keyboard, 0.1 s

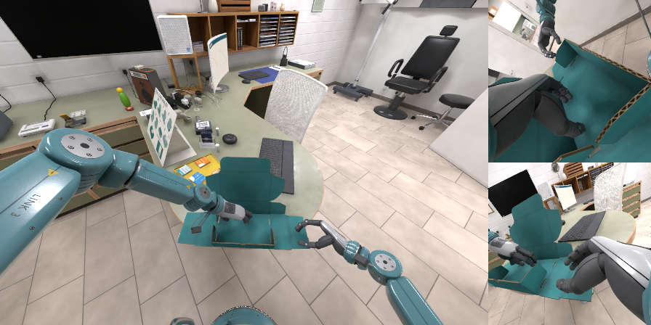R 196 576 231, -89 46 5, 6 0 100, 32, tips 16 23 124, 21 70 125, 4 70 125. L -32 609 304, 3 97 23, -100 2 4, 58, tips 13 -11 124, 20 -83 125, 4 -84 125. Base. Camera 1377, 0 70 72, 100 0 0

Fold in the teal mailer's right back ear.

R> d4 r1 w25
